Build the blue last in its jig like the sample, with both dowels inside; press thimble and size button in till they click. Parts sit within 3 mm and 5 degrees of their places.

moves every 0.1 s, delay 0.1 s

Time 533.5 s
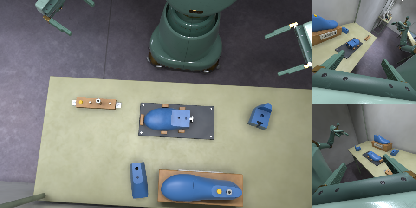C578 R441700362582522447446499416110e415741436 L588703332412542477467481592110e668731386

hold
B502502500
B507509500
L501500499 B513517500
B519524500
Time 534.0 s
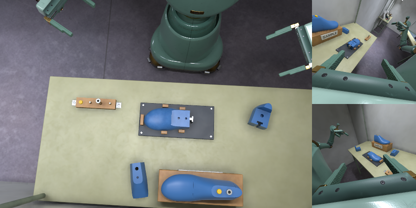C578 R444701359582522447446499416110e419741433 L591703329412542477467481592110e671731383

R502499499 B523529500
B524532500
B523531500
B521528500
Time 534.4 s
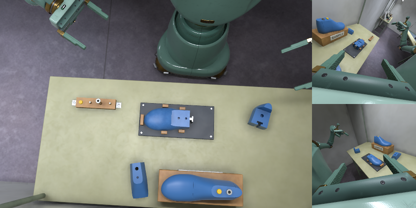C578 R456700347582522447446499416110e430741421 L603703318412542477467481592110e682731372

B517522500
B511514500
hold
hold
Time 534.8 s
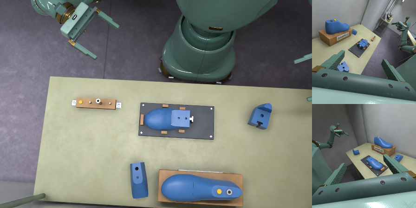C578 R461700341582522447446499416110e436741416 L609703312412542477467481592110e688731366

hold
hold
hold
hold
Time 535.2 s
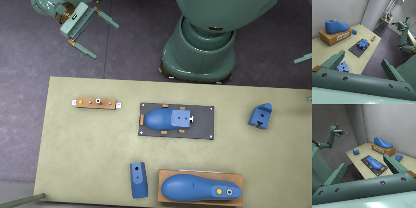C578 R461700341582522447446499416110e436741416 L608703312412542477467481592110e688731366

hold
hold
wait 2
R502501499502500500500
R505502496504499499500e499499495
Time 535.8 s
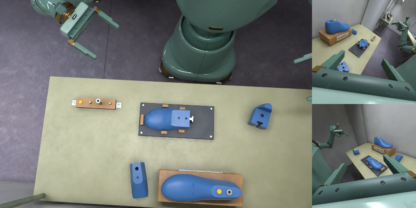C578 R461700342582522447446499416110e436741416 L608703312412542477467481592110e688731366

R508503493506499499500e499499490
R510505490508499499500e499499488
R513506488511499500500e499498485
R516508486513499500500e499496483
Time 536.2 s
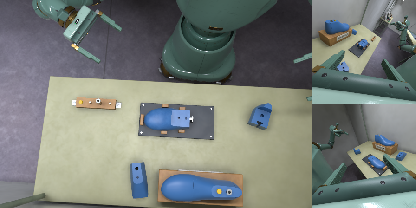C578 R465702338583526451447509415110e435741411 L608703312412542477467481592110e688731366

R518509484515500500500e499495481
R520510484517500501500e499494479
R522511483518501502500e498492477
R523511482520503504500e498489476
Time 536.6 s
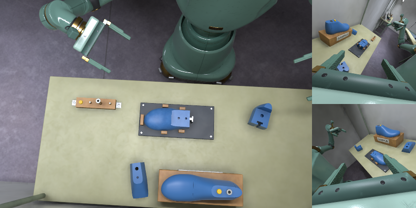C578 R473707331583538459448527419110e434738402 L608703312412542477467481592110e688731366

R523512482521505505500e498487475
R523512484521506507500e499484475
R521514484522508509500e499482475
R518514485522511510500e499479476
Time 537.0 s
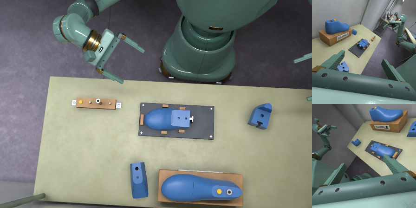C578 R483712324576557468439545434110e434731391 L608703312412542477467481592110e688731366

R515514486520514512500e499478478
R511514487519517513500e499476480
R506514488518520514500e499473482
R501513489516522515500e499472485
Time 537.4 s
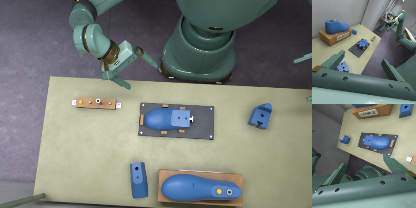C578 R488719318558578474420548464110e434721382 L608703312412542477467481592110e688731366

R495512490513524516500e499471488
R490510491510526516500e499471491
R485508492508527515500e499471494
R481506493506527515500e499472496
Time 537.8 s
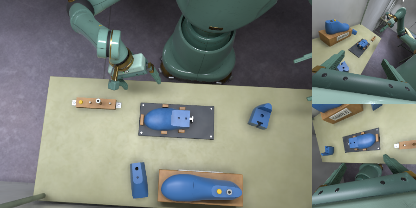C578 R486724314528593475405530504110e433708378 L608703312412542477467481592110e688731366

R477504494503528514500e499473499
R475502496501527513500e500475500
R474499498499526513500e499477503
R473498499498525512500e500478503
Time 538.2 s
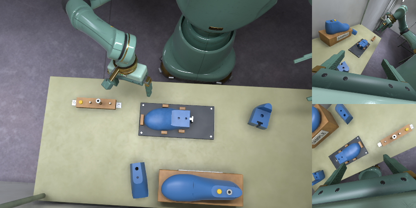C578 R476726311499596474410510542110e433698378 L608703312412542477467481592110e688731366

R474497499497524511500e500481503
R475496500496522509500e500482504
R477495501495519508500e499485506
R479495502495516507500e499487506
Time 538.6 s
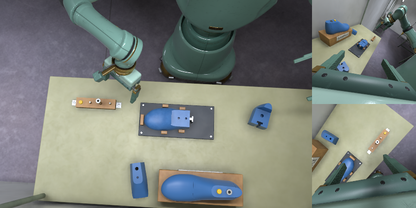C578 R465725311475593473429501570110e433690380 L608703312412542477467481592110e688731366

R482495503496513506500e500490504
R485496503497511505500e500492503
R490497502498508504500e500493502
R494498502498505502500
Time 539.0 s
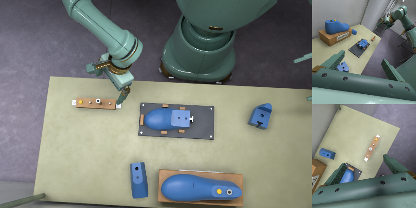C578 R458723312464589474442500581110e433687381 L608703312412542477467481592110e688731366

R497498501499502501500
hold
hold
hold
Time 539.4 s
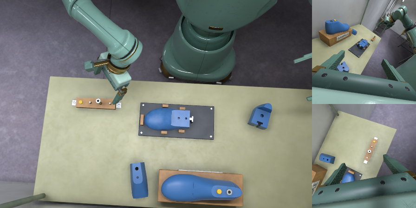C578 R456723312461588474445500584110e433687382 L608703312412542477467481592110e688731366

hold
R501500500500500500460 L499501499501497498482
L498503497503494495500
L496504495504491492500
L495505493505489490500
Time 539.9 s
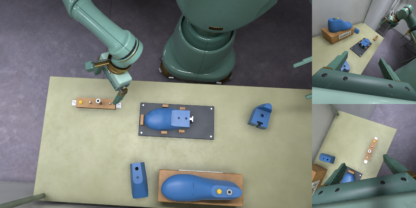C578 R456723312461588474445500584110e433686381 L607704311417548472459480589092e689727365

L495506493506487489500
L496507493506486489500
L496506493506486489500
L496506492506487489500
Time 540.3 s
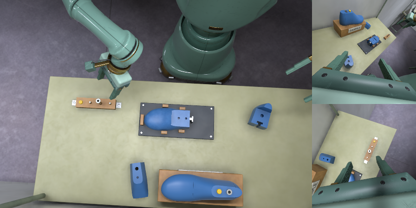C578 R456723312461588474445500584070e433686381 L606707308432563462439480577092e688719359

L495506493506487488500
L496506493506486488500
L496506494506486488500
L496506494506487489500
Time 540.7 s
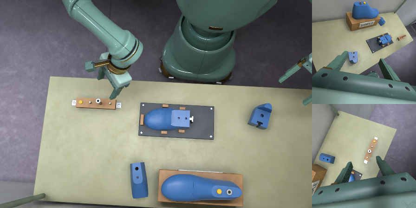C578 R456723312461588474445500584070e433686381 L604710304452577457422485561092e683712349

L496505494506487489500
L497505494506487488500
L497505495505487489500
L497504496504488490500
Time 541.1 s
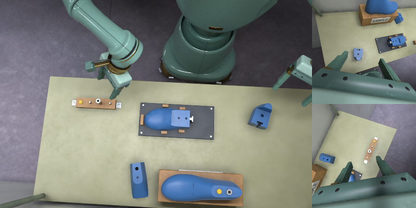C578 R456723312461588474445500584070e433686381 L602713301474587457410494544092e675704341

L498503498503491492500
L499501499503494495500
hold
L500500500
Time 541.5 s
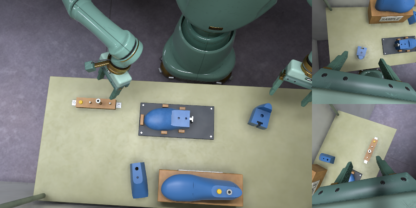C578 R456723312461588474445500584070e433686381 L602714300485590459406500534092e671699337

hold
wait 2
R500504500e499505499 L500504500e501502499
R500511500e498514497 L500512499e503506499
R500520499501500500500e497523495 L500520499e504512497
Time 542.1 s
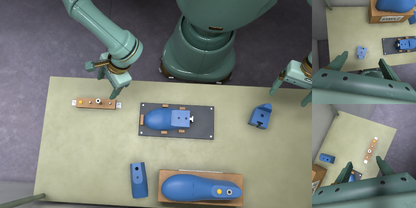C578 R456724312461588474445500584070e433687381 L602714300485590459406500535092e672700337

R500525499e497527494 L500524499e504517496
R499530499e496531495 L500529500501500500500e504521495
R500526500e496528496 L500525500e503520495
R500520501e497523496 L500519501e502517495
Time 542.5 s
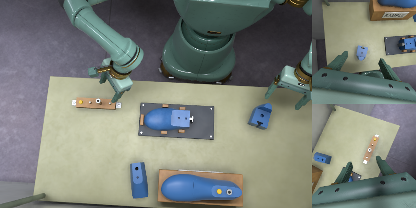C578 R456736311461589475445499584070e431701379 L602727300485590460406500534092e674709335

R500516501e497520496 L500516501e502515495
R500517500e497521496 L500518500e502516494
R500520500e497523496 L501520500e502519493
R500521501e496525495 L501521501e502520493
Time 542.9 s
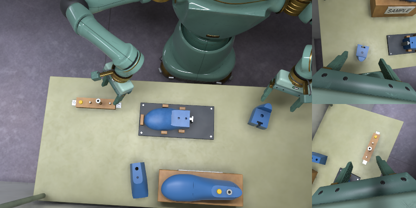C578 R456743311461588475445499584070e430708377 L602734300485590460406499534092e674714333

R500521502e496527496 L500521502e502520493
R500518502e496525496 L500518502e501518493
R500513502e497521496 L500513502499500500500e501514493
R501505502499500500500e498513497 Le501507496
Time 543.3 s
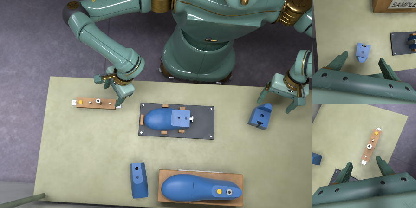C578 R456752312461588475445499584070e428721375 L602743300485590460406499534092e675724330

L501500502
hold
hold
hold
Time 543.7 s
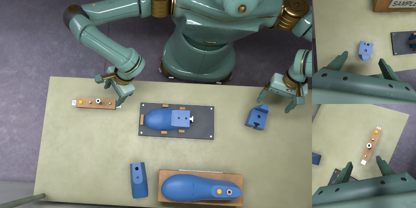C578 R456753312461588474445500584070e428722375 L602743301485590459406500534092e676724330

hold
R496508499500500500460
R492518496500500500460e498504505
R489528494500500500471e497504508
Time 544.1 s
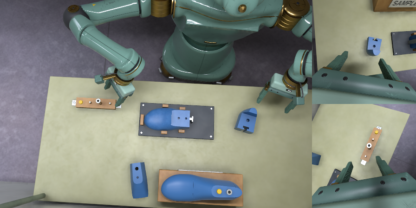C578 R455755312461588474445500584040e427723376 L602744300485590459406500534092e676724329

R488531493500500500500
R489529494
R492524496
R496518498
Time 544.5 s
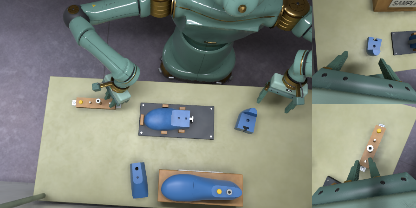C578 R451768309461588475445500584026e426727378 L602744300485590459406500534092e676724329

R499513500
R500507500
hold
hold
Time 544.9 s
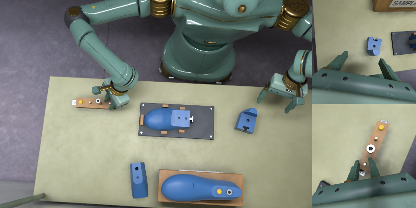C578 R450773308461588475445500584026e426728378 L602744300485590459406500534092e676724329

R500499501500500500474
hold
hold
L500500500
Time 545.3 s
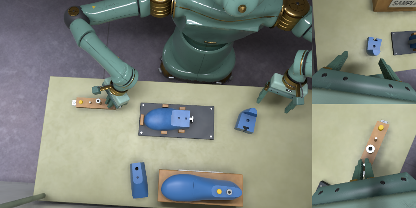C578 R450772309461588475445500584007e426728378 L602744300485590459406500534092e675724329

hold
hold
R501491500 L491500497499500500500
R502482500 L482500493497499500500
R505475500500496500500 L474500490496497501500
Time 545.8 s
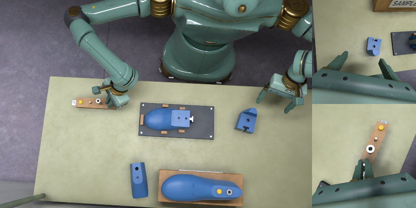C578 R450770308460588475445499584006e426727378 L599744299485590458406500534092e672724326

R512473499500492500500 L471500489495497502500
R525473498500487500500 L475499491496498502500
R537475497500484500500 L483499494
R546479497500482500500 L492499497499499500500
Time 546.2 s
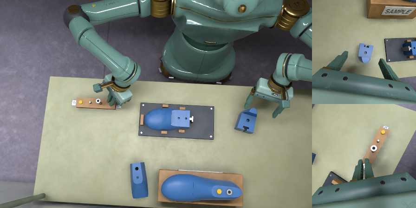C578 R457759307464588469434500575006e428723374 L589744295485587453405500531092e664722320

R550482496500481500500
R552486496500480500500
R553489496500480499500
R553492495500481499500
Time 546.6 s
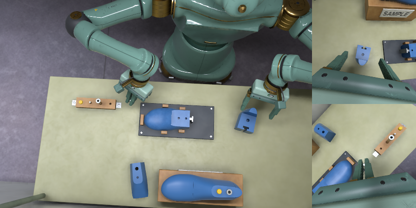C578 R478753306474588461416499554006e434718363 L588744294486587452405501530092e663722320

R553493495500481499500
R554495495500480500500
R554497494500480500500
R554500493500480499500
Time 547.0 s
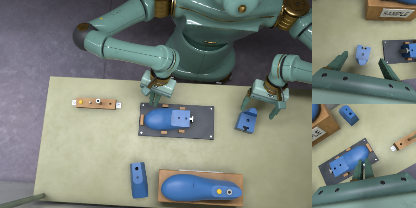C578 R501750304486588455404499529006e443716350 L588744294486587452405501530092e663722320

R553503492500481499500
R546507492500483499500
R537510492500486499500
R523510492499490499500
